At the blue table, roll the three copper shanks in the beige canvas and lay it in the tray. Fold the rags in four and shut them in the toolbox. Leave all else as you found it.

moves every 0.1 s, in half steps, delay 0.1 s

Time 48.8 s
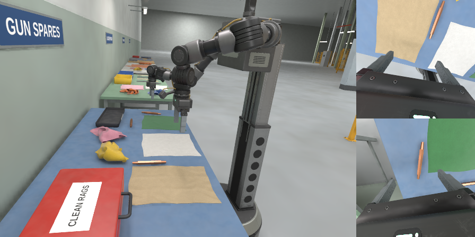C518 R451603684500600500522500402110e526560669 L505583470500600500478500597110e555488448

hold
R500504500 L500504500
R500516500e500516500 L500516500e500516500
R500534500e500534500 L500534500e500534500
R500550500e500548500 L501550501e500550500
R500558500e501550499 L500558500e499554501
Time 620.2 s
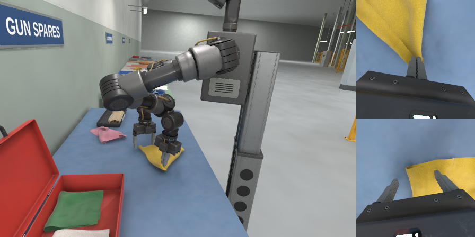C518 R461632519500600499583500556072e470538574 L491629470488599508584514447002e448542433

R499498504503512497463
R499502501501510499500
R499514501
R499524501
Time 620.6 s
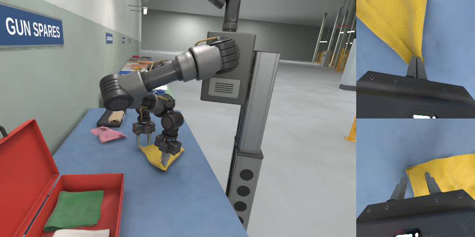C518 R460633520501600500586499551042e470539574 L491629470488599508584514447002e448542433

R501528501
R500524500
R500514500
hold
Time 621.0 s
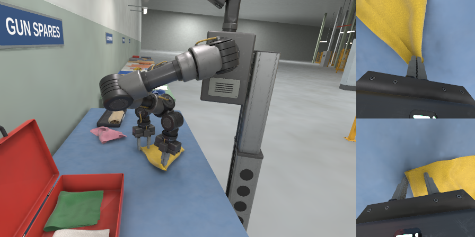C518 R460637520501600500586499551042e471541573 L491629470488599508584514447002e448542433

hold
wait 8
R500502500500500500492
hold
R500504500
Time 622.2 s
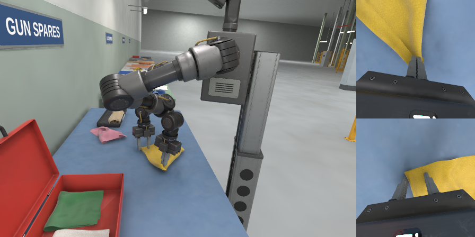C518 R460637520501600501586498551035e471541573 L491629470488599508584514447002e448542433

hold
R500504500500500500496
hold
hold
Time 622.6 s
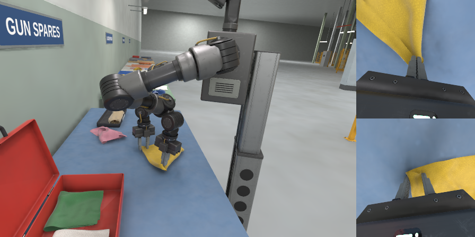C518 R460637520501600501586498551031e471541573 L491629470488599508584514447002e448542433

hold
R500504500500500500494
hold
R500502500
hold
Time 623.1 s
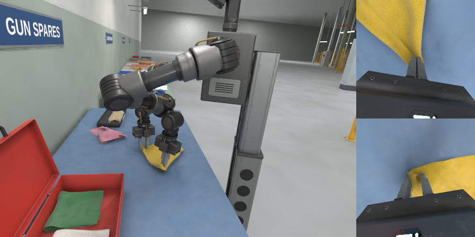C518 R461637520502600501586498551025e471541572 L491629470488599508584514447002e448542433

R500504500497500500494
hold
hold
hold
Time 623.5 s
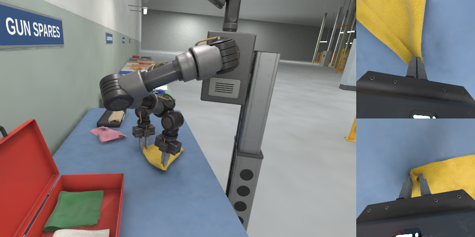C518 R461637520502600500586499551019e471542573 L491629470488599508584514447002e448542433

R499504499500500500495
hold
hold
hold
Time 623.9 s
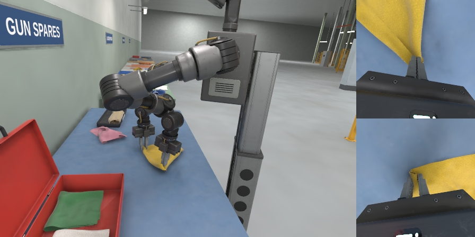C518 R460637520502600500586498551015e471541573 L491629470488599508584514447002e448542433

R500504500500500500495
hold
hold
hold
R500502500500500500494
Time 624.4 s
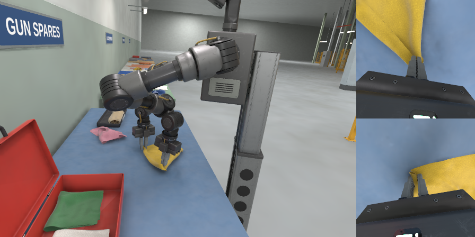C518 R460637520502600500586498551012e471541573 L491629470488599508584514447002e448542433

R500502500500500500494
R501504501
hold
hold
R501504501500502500490
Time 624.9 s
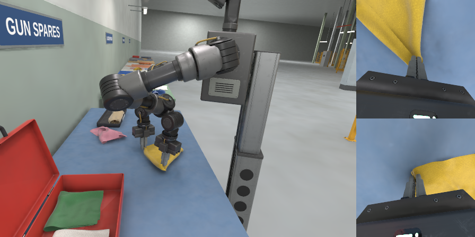C518 R460637520502600501586498551005e471541573 L491629470488599508584514447002e448542433

hold
R501504501500500500500
hold
hold
R500494503499502499500 L497496500499502499500
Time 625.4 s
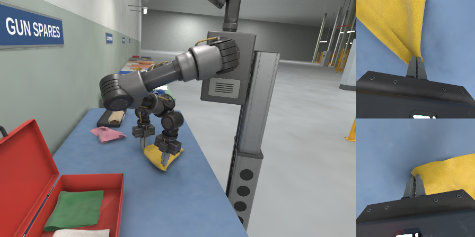C518 R460637520501600501586499551004e471541573 L491629470488599508584514447002e448542433

R502482504497504500500 L494490500498504496500
R500466506497504500500 L489484500497508494500
R502454507496506499500e488464524 L489480500497508492500
R503450508496506499500e485452524 L487476502497508492500
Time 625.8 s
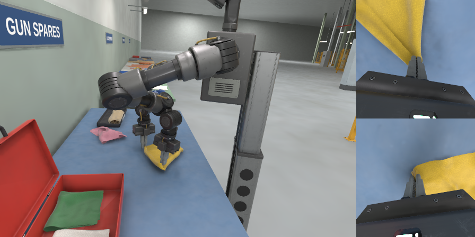C518 R461631521502600498588499548004e470538576 L489627470492599506582510444002e447538431

R503450511496508499500e486454526 L487474502497510492500
R505452513496508499500e491464527 L487472505497512494500
R505454513496510499500e492462528 L487470505497514494500
R506454517497512497500e491454524 L486468506498516496500
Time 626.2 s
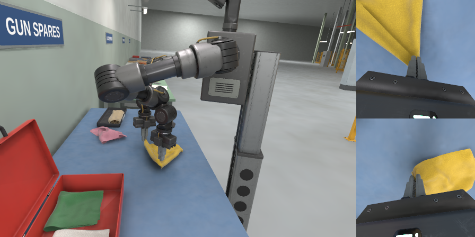C518 R461623523502600496590500544004e467530581 L487622470497600505579506438002e445531429

R509454517498514496500e492456523 L485466507501520496500
R510456518498516496500e495464523 L486464509503522497500
R510456518500516497500e496460524 L485462510504524498500
R513456521500516497500e496452524 L485460513503524500500
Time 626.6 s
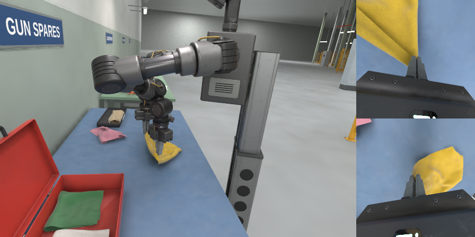C518 R463614526503600494594499535004e466522586 L484615472500600506570505429002e444524427

R516458524498516496500e498454526 L485458513501524499500
R518458525498516496500e502466535 L483456515501524499500
R516458527498516496500e505474538 L483456515503524497500
R518460528500516497500e505474532 L483454517504522498500
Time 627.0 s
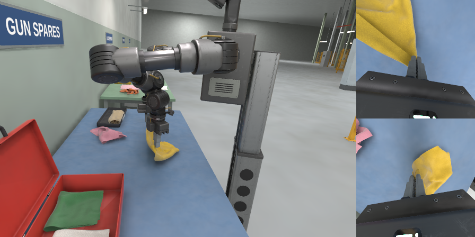C518 R466606530505600493597497525004e466514592 L481607475501600508557505418002e443515426

R519462526500516497500e505464532 L485454516503522500500
R517470522500514497500e503460523 L488460513501518499500
R513478518500510497500e502466516 L492470509501514499500
R507486510 L494482506
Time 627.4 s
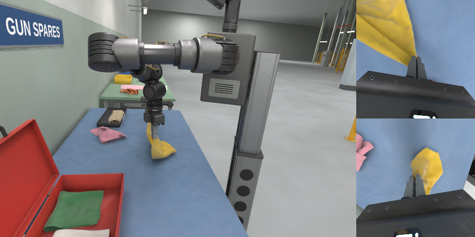C518 R469598536506600492599495515004e467507597 L478598478504600509545506411002e442507425

L499496501
hold
hold
hold
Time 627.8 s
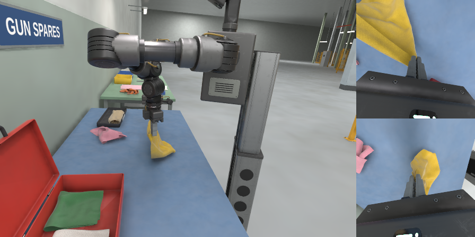C518 R470598536506599492599495514004e467507598 L477597478504599510544507411002e442507425

hold
R500500500
R502494504500502500500 L499496504500504500500
R506484511499506499500 L495486511499508499500
R512472522500510497500 L493472521499512499500
